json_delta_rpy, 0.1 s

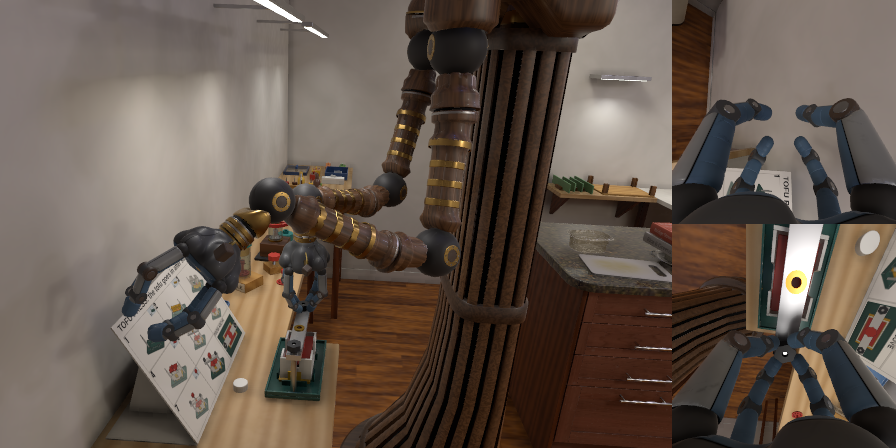R 406 242 1044, 0 0 -100, 80 -59 0, 27, tips 0 -22 179, 24 -4 179, 5 24 178, -22 4 178. L 608 718 1259, 61 56 -55, 21 56 80, 54, tips 0 37 178, 37 0 179, 0 -37 179, -37 0 178. Base. Camera 293 1374 1659, 3 -94 -33, -100 -5 4

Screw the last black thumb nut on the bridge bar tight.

{"right": {"rotation": {"roll": -0.1, "pitch": -0.2, "yaw": -5.8}, "grip": 0.06, "middle": {"middle_x": -0.6, "middle_y": 0.1, "middle_z": -0.9}, "ring": {"ring_x": 0.1, "ring_y": -1.5, "ring_z": -1.0}}, "left": {"grip": 0.28}}
